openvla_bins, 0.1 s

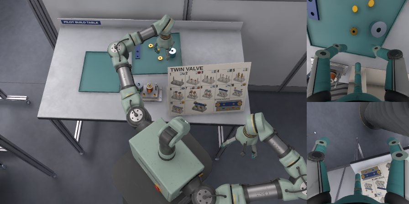R 404 192 1296, 2 46 89, -62 -69 37, 142, tips 0 -82 147, 71 41 147, -71 41 147. L 66 -285 1629, 1 46 89, 71 -63 32, 60, tips 0 38 146, 33 -19 146, -33 -19 146. Base. Camera 1436, -2 -45 -89

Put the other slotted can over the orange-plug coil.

128 128 128 128 128 128 255 128 128 128 128 128 128 128 128 128 135 121 134 128 140 150 109 128 128 128 128 128 128 128 128 128 128 128 128
